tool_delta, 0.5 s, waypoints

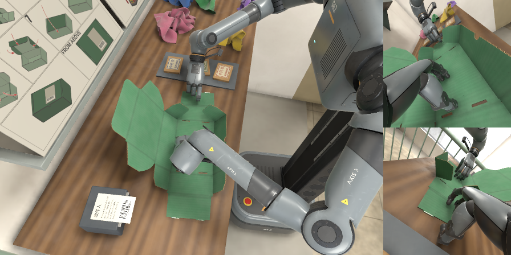R 37 799 719, -3 99 -11, -17 -11 -98, 33, tips 17 12 111, 27 80 112, 6 44 75, -13 41 67. L 4 789 414, -1 100 1, 7 1 -100, 62, tips 17 -8 124, 27 -84 125, 6 -87 125, -16 -87 121. Base. Camera 808, 2 83 56, 100 -2 0

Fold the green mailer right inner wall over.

R499504506500500500499t500500500i500500500m500500500r500500499 L500503517498502499486t500490500i500497500m500504501r500500500 B500500500
